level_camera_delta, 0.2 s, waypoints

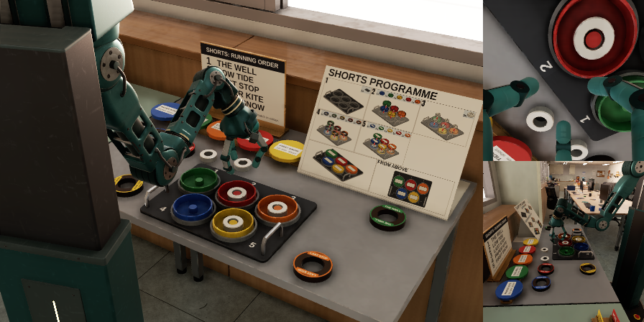R -24 879 1400, 0 100 0, -99 0 11, 62, tips 0 -39 152, 34 20 153, -34 19 153. Base. Camera 954, -1 53 85, 100 2 0

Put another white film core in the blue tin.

R505507548501497499501t500500500i500500500m500500500 B500500500
